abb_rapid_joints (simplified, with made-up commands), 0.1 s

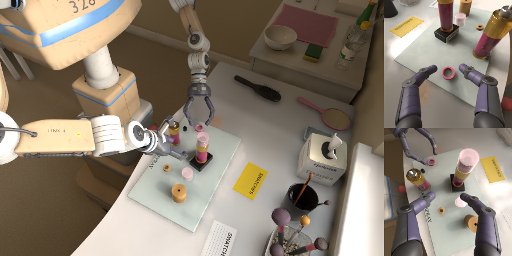R joints 54 42 -79 92 -41 -6 144, 418 -144 138, 21 58 -79, 94 -35 0, 50, tips 0 -34 146, 0 33 147. L joints 24 24 -61 73 -20 -5 117, 404 47 46, 39 -70 -60, -87 -49 0, 44, tips 0 30 146, 0 -30 147. Torso joints 606. Base. Camera 671 -538 839, -28 54 -79, 88 47 1
T_ROB_R: MoveAbsJ [54.1,42.2,-79.5,91.7,-41.4,-6.1,144.1], v10, fine, tool0;
T_ROB_R: g_MoveTo 50.2;
T_ROB_R: Set_thumb [0.0,-33.8,146.1];
T_ROB_R: Set_index [0.0,32.9,146.6];
T_ROB_L: MoveAbsJ [23.7,23.6,-60.5,72.6,-20.2,-5.4,117.3], v10, fine, tool0;
T_ROB_L: g_MoveTo 43.7;
T_ROB_L: Set_thumb [0.0,30.4,146.2];
T_ROB_L: Set_index [0.0,-29.8,146.5];
Set_torso [605.9];
Set_base [0.0,0.0,0.0];

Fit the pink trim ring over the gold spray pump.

T_ROB_R: g_MoveTo 50.4;
T_ROB_R: Set_thumb [0.0,-33.4,145.7];
T_ROB_R: Set_index [0.0,32.9,146.3];
T_ROB_L: MoveAbsJ [23.7,23.4,-60.6,71.9,-20.1,-5.0,117.0], v30, fine, tool0;
T_ROB_L: g_MoveTo 44.2;
T_ROB_L: Set_thumb [0.0,30.7,146.3];
T_ROB_L: Set_index [0.0,-30.2,146.6];
Set_base [0.3,0.0,0.0];
